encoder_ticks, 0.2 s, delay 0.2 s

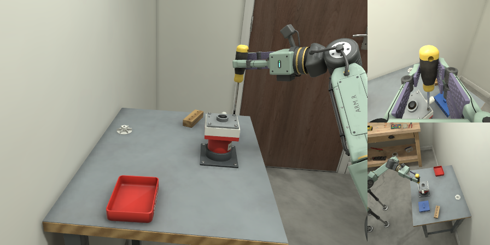R joints -36 87 48 125 120 68 -43, 700 -265 281, 69 -69 -21, -71 -70 0, 32. Torso joints 488. Base. Camera 942 513 473, -10 -90 -43, -100 9 4
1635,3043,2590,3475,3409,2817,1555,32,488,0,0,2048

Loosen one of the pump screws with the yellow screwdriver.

1719,3192,2666,3490,3572,3078,1260,0,488,0,0,2048
